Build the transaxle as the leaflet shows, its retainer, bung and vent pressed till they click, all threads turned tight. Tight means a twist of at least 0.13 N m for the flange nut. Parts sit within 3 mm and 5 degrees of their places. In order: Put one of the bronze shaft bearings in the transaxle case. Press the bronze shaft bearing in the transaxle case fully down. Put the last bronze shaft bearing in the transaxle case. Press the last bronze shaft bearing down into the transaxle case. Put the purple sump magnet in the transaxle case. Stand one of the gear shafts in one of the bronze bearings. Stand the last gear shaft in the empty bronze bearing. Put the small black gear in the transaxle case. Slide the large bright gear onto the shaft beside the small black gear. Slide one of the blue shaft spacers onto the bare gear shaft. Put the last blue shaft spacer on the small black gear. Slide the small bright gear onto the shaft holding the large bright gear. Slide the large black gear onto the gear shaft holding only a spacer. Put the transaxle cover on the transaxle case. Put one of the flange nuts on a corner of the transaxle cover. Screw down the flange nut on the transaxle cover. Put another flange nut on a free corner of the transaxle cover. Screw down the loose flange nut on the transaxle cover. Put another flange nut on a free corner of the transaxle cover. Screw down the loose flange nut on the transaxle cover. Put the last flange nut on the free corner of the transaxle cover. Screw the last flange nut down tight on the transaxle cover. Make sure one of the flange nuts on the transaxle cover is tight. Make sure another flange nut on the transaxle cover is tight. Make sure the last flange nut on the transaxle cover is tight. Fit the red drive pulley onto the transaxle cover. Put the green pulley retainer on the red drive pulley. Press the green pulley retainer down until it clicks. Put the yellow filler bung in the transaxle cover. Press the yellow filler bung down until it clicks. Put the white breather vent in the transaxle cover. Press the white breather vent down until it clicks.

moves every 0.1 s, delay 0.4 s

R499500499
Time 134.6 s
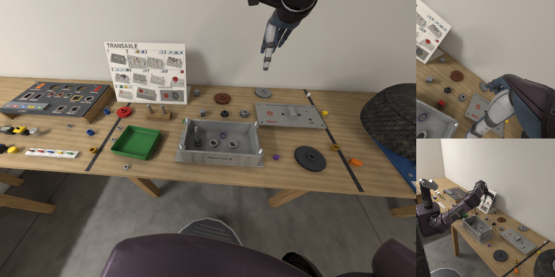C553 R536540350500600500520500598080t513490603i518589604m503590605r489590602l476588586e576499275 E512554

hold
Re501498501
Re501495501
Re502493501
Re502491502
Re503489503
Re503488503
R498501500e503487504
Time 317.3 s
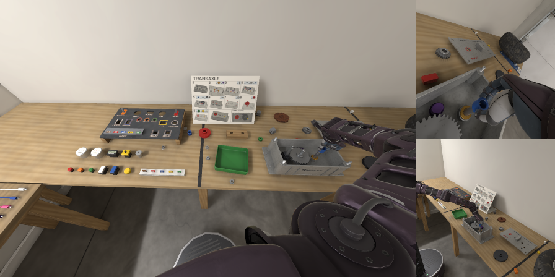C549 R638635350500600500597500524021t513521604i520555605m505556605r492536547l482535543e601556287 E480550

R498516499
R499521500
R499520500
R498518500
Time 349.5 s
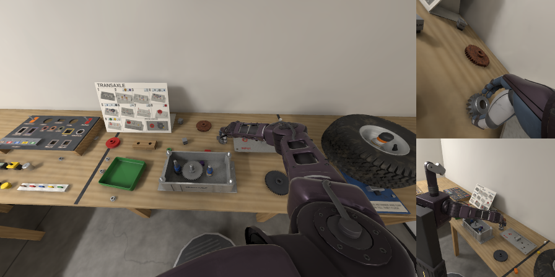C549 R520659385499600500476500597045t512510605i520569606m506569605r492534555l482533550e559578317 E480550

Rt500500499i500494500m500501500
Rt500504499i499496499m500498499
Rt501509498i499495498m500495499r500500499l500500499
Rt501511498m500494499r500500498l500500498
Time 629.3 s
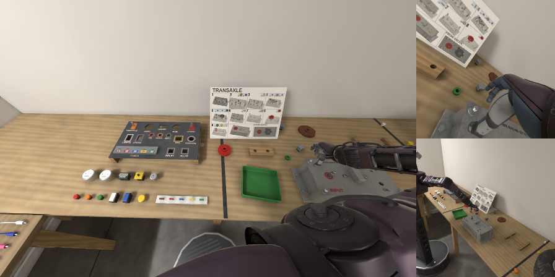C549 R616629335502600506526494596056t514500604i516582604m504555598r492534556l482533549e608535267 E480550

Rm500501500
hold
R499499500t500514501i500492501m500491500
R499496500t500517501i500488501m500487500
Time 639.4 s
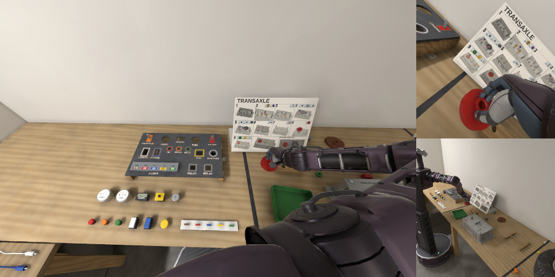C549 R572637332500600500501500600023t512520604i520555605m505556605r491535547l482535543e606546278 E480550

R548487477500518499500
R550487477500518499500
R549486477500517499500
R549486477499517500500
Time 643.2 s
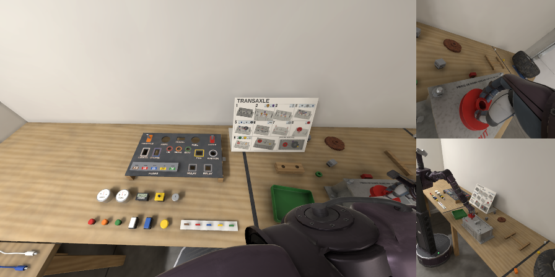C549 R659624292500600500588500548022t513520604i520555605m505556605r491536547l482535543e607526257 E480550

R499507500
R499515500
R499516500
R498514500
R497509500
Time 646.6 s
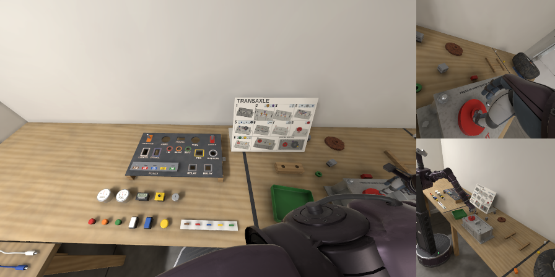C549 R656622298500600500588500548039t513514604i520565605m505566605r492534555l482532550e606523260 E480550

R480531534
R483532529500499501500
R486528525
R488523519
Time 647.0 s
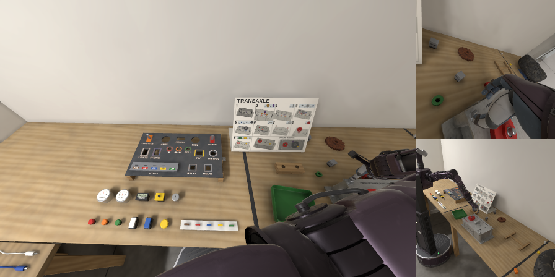C549 R647630315500600500588500548040t513513604i520566605m505566605r492534555l482532550e604528274 E480550

R491519513
R494514508
R497510503
R498506500
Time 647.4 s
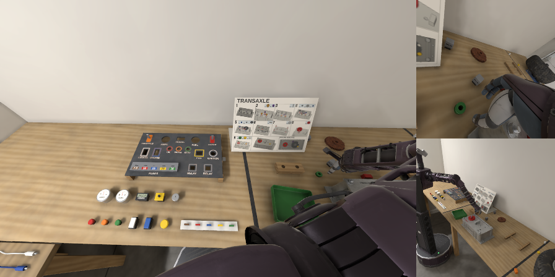C549 R640644327499600499587501549040t513513604i520566605m505566605r492534555l482532550e604542279 E480550

R499503500
hold
hold
hold
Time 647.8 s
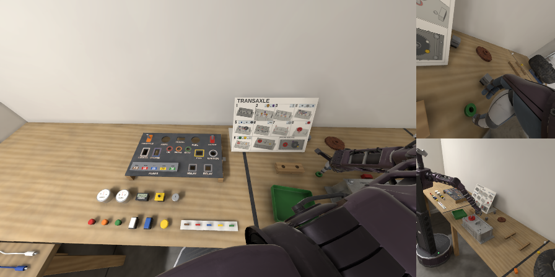C549 R639649329499600499587501549040t513513604i520566605m505566605r492534555l482532550e605551279 E480550

R499499499
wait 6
R499499499
hold
hold
R499508499
R499517499
R499521499
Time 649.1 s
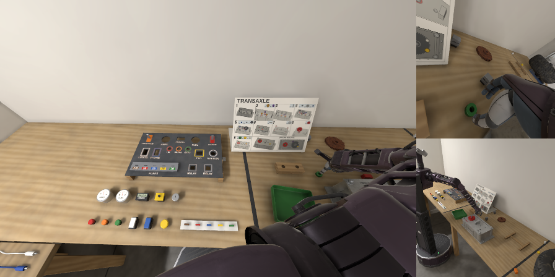C549 R639650329500600500587501549040t513513604i520566605m505566605r492534555l482532550e605552279 E480550

R499519499
R499515500
R499510500
R498506499
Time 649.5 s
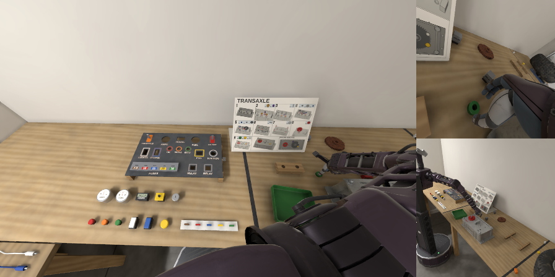C549 R639655329499600500587501549040t513513604i520566605m505566605r492534555l482532550e605556279 E480550

R498504499
hold
R499501500
hold
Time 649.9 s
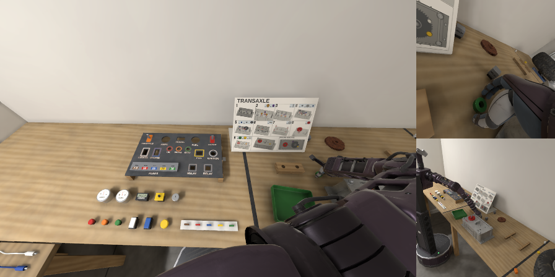C549 R639661329499600500587501549040t513513604i520566605m505566605r492534555l482532550e604563279 E480550

Rm501501500
Rt500505500i500495500m501495500
hold
Rt500505500m500495500
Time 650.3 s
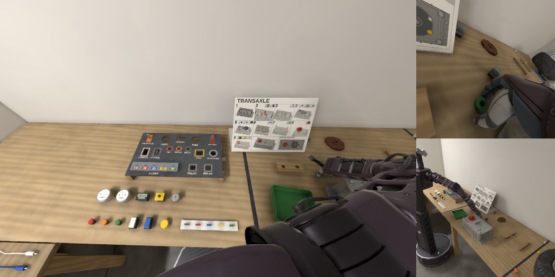C549 R639661329500600500587500549040t513513604i520565605m505565605r492534555l482532550e604564279 E480550

Rt500504500i500495500m500495500
Rt500504500i500495500m500495500
Rt500504500i500495500m500495500
Rt500504500i500494500m500495500
Rt500499500i500494500m499500500
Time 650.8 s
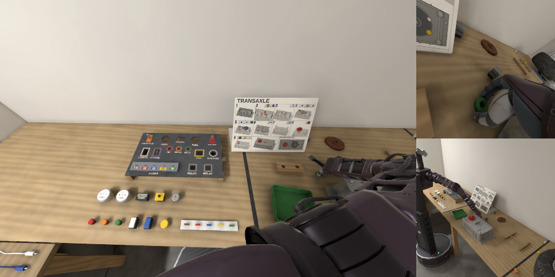C549 R639661330500600500587500549032t513517604i520563605m506561605r492534555l482532550e604564279 E480550

Ri500493500m500501500
Ri500493500
Ri500492499
Rt500503500i500496499m500498500
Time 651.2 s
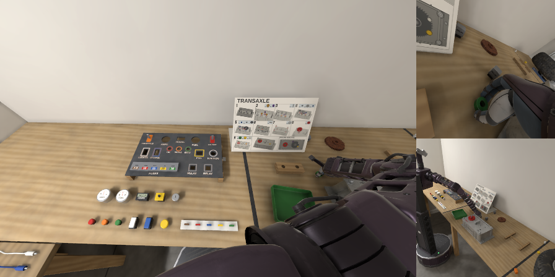C549 R639661330500600500587500549025t513520605i520560606m506556605r492534555l482532550e604564279 E480550

Rt501509499i499496499m500496499r500500499l500501499
Rt501513497i499495498m499495498r500500497l501500498
Rt501511497i499494498
Rt501511498i499492498m500496499l501500498
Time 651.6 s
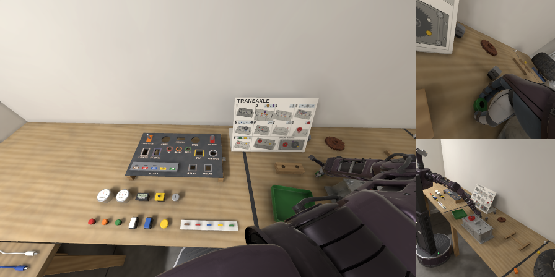C549 R639661330500600500587500549025t513518605i520555606m506557606r492534555l482532550e604564279 E480550

Rt501510498r500500498l501500498
Rr500500498
Rr500500498l500500498
R498499498
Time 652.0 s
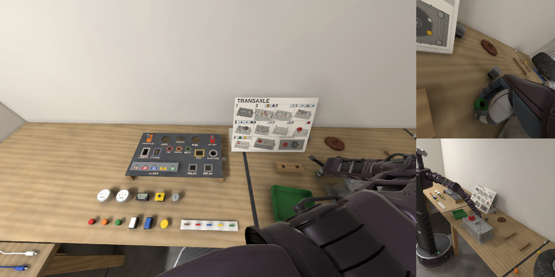C549 R639661330500600500587500549022t512520604i520555606m505555605r492534553l482533548e604564279 E480550

R498490498r500500498l500500498
R499477498500501500500
R501463495
R504454490500502500500t502510498r500501499l500501499
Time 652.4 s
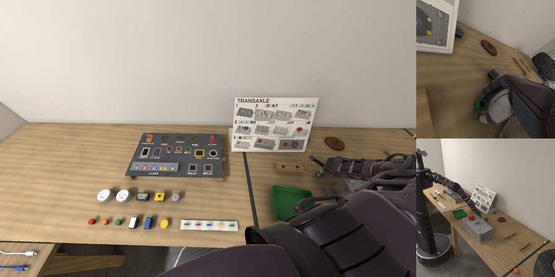C549 R639661330500600500587500549022t512520604i521555606m506555605r492533551l483533546e604564279 E480550

R508451482500504500500
R512454474499505500500
R514458470499506500500
R517461467500507500500r500501499l500501499
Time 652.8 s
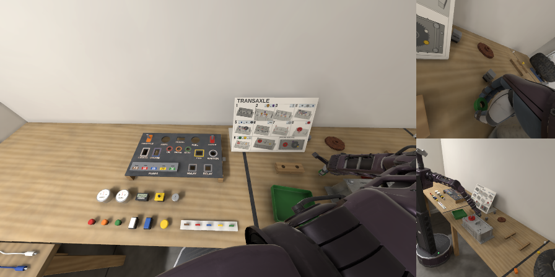C549 R639653328500600500588500548022t512520604i521554606m506555605r492533549l482533544e605554279 E480550

R520470462500508500500
R522479457500508500500
R521485458499508500500
R519488462499508500500r499501499
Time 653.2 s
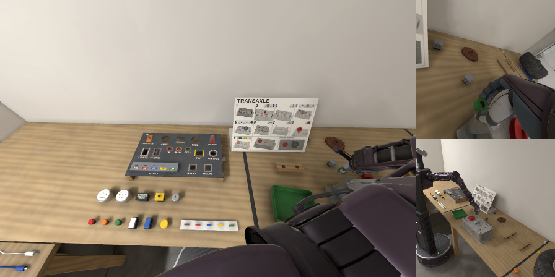C549 R645633319500600500591500542022t513520604i521554606m506554605r492534548l482534544e603533279 E480550

R515491469500506500500
R511496477500505500500
R506501486
R502506494
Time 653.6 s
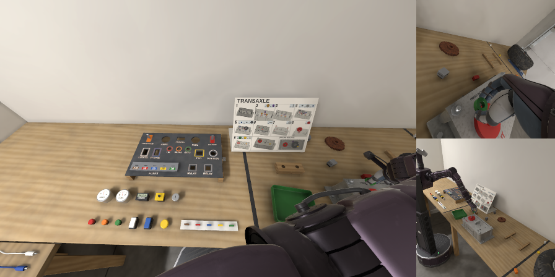C549 R654623302500600500595500531022t513520604i521554606m506554605r492535548l482535543e603523272 E480550

R500506499
R499503500
R498501500
hold
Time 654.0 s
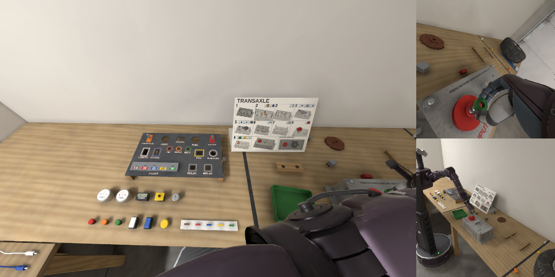C549 R660621292500600500597500524022t513520604i521554606m506554605r491536547l482535543e604522267 E480550

hold
hold
hold
hold
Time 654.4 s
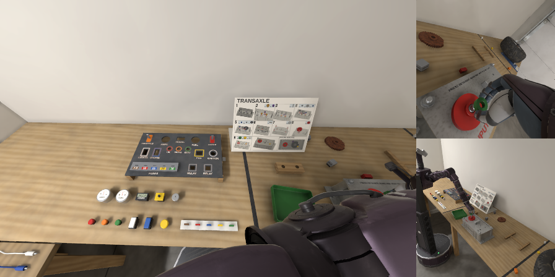C549 R660623291500600500597500524022t513520604i521554606m506554605r491536547l482535543e604524267 E480550

R498500501
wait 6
R499504501
R500508502
R500509502
R499508501
R498506500t503511498
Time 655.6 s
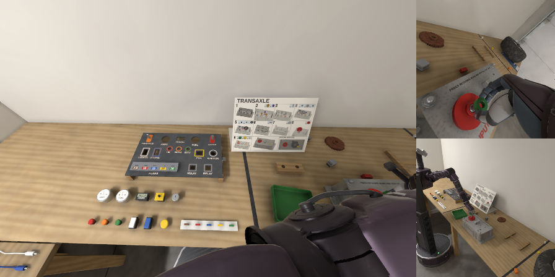C549 R660624292500600500597500524022t513520604i521554606m506554605r491536547l482535543e604524267 E480550

R499504499
R499502500
hold
hold
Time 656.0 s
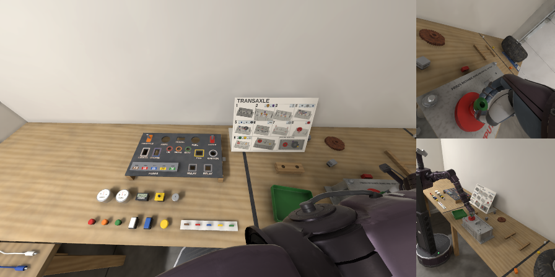C549 R660628292500600500597500524022t513520604i521554606m506554605r491536547l482535543e605527267 E480550

R498501500
R498503501
hold
hold
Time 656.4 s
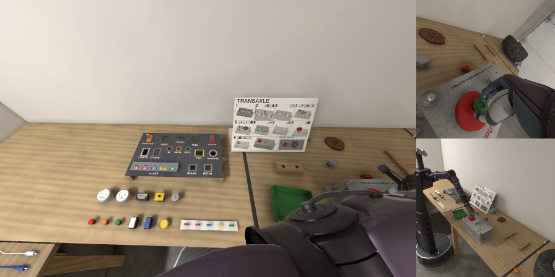C549 R660629292500600500597500524022t514520605i521555606m506554605r491536547l482535543e606528267 E480550

hold
Rt500505499i499496499m500498499
Rt500499500i500499500m500499500
Rt500498500i500502500m500502500
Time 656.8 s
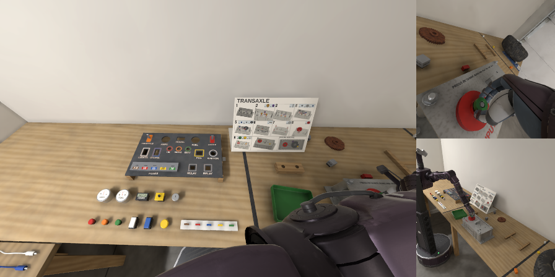C549 R660629292500600500597500524022t514520605i521555606m505554605r491536547l482535543e606529268 E480550

Rt501496500i500504500m500504500
Rt501494500i500511499m500508500r500500501l500500501
Rt500496500i499508499m500507500r501497503l501498502
Rt499500500i499504499r500498505l500498504
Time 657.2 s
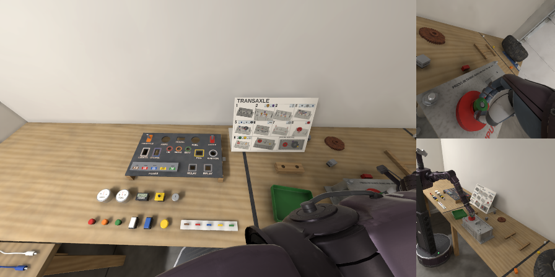C549 R660629292500600500597500524024t513518605i521555606m506555605r491536547l482535543e606529268 E480550

Rm500501500r500499503l500499503
R499497499i500499500r500500502l500500502
R499492500r500501503l501500501
R497491500l501500501
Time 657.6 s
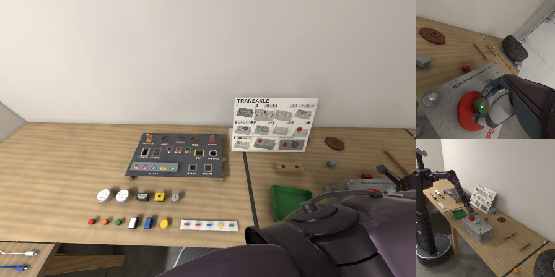C549 R660629292500600500597500524037t513514605i520564605m506562605r492534549l482534544e606529267 E480550

R495493499r500501503l500500501
R495496499r500500502l500500501
R497498499l500500501
Rl500500501
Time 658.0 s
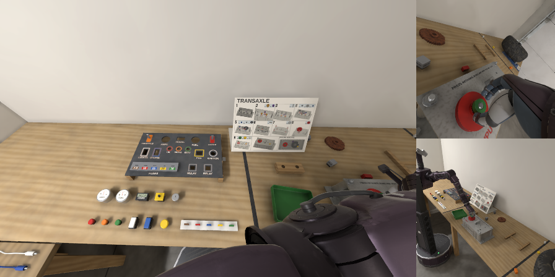C549 R660628292500600500597500524035t513515605i520563605m506563605r492534553l482533547e606528267 E480550

Rl500500501
Rl500500501
Rt500512500i500488500m500488500l501500501
hold
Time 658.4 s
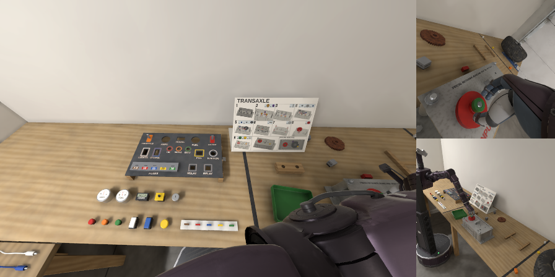C549 R659626292500600500597500524035t513515605i520563605m506563605r492534555l482533548e605526267 E480550

Rt500503500i500498500m500499500
Rt500508498i499497499m500497499r500500499
Rt500502499r500499500
Rt500507498i500494499m499494499r500500499l500500499
Rt501508498i500494499m499494499r500500497l500500498
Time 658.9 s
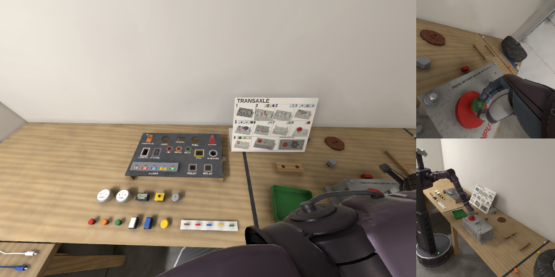C549 R659626292500600500597500524018t513523605i520555606m506554606r492534555l482533550e605526267 E480550

Rt501509497i500495499m500495498
Rt500497502i500501501m500501501r500500502l500500501
Rt499496502i500502501m500501501r500500502
R499500501t499494502i501503501m500503501
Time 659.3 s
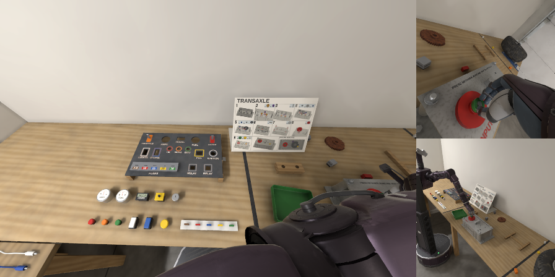C549 R659626292500600500597500524008t513529603i519551605m505550605r492534555l482533549e605526267 E480550

R499501501r500500501l500500501
R499504501i500501500m500502500
R498508501
R498510500
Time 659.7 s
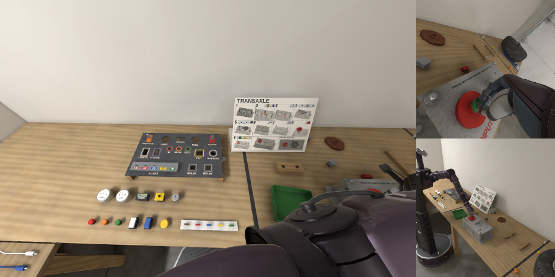C549 R659626292500600500597500524006t513530604i519550605m505549605r492534555l482533549e605526267 E480550

R497514500i500501501m500501501
R497517500t500499501
R496520500499500502500t500502500
R496521499t501508498i500499500m500499500r500500498l500500498
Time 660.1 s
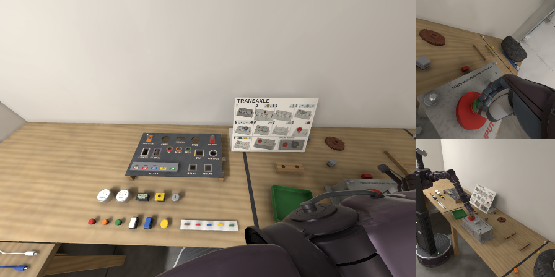C549 R660628292501600500597499524009t512528604i520550605m505550604r492534556l482533550e606527267 E480550

R496522500t501512496i499497499m500496499l501500498
R496522500t501510497m500496499r500500497
Rt501511497l501500498
Rr500500498
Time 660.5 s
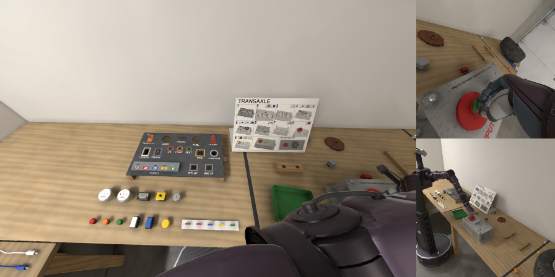C549 R662628293502600501597497523009t512529604i520550605m505550604r492534555l482533550e608529267 E480550

R497517500
R497511500i499495499r500500498l500500498
R497505500
R497500500
R497498500t501507498i499496500m500499500r500500498l500501498
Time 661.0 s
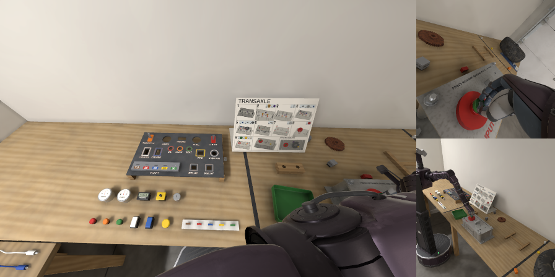C549 R662628293503600501597497523007t512530604i520551604m505548604r492534552l483533547e609529267 E480550

R497497500t501505499i500499501
Rt500501499m500499500r500501499l500501499
Rt499493502i501503501m500503501r500500506l500499506
Rl500499506
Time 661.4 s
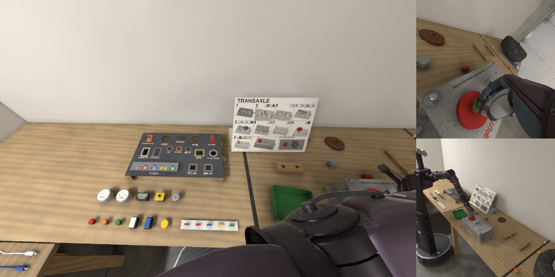C549 R659628292500600500597500523006t513530604i520549604m505549604r492534550l482533545e606527267 E480550

Rt500484501i500513500m500513500
Rt500486500i500513500m500513500
hold
hold
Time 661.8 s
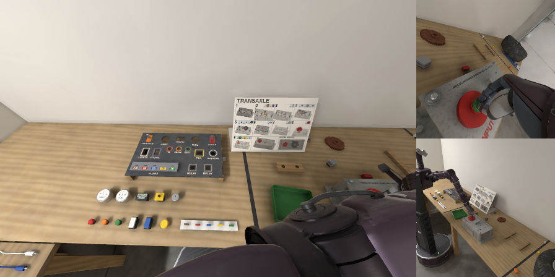C549 R659627292500600500597500523003t513533603i520549605m505548605r492534550l482533545e605526267 E480550

hold
hold
R499502500
R500507500
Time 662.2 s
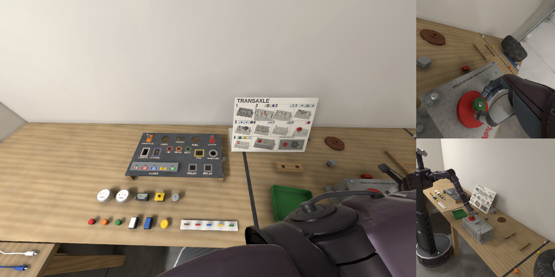C549 R659627292500600500597500523031t513518604i520561605m505562605r492534555l482533550e605526267 E480550

R501509500
R501507501
hold
R498501500
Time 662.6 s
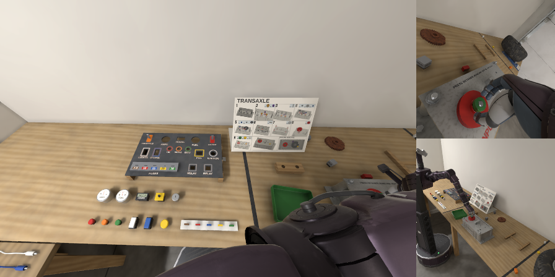C549 R659627292500600500597500523034t512516604i520563605m505563605r492534555l482533550e606527267 E480550

hold
hold
hold
hold
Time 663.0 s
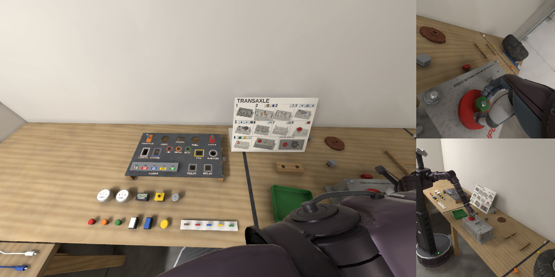C549 R659630292499600500597501524034t512516604i520563605m505563605r492534555l482533550e606530267 E480550

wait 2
Rt500505500i500495500m500496500
hold
Ri500495500m500496500
Rt500504500i500495500m500496500
Ri499500500m500496500
Rt500499500i500499500m501500500
Rt500503499i500497499m500499499r500500499l500500499
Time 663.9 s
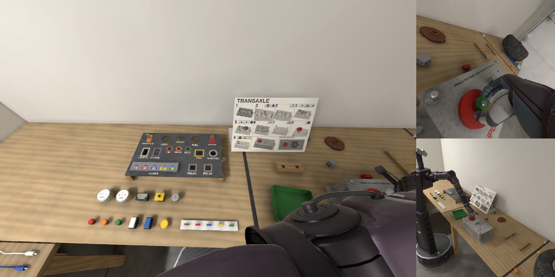C549 R659631292500600500597500523027t512519604i520559605m505560605r492534555l482533550e606530267 E480550

Ri500496499r500500498l500500498
R499499500t500504499m500497499
R499497500r500500498l501500498
R498496500m500498500
R498495500r500501498l500501499
R498495500l500501499
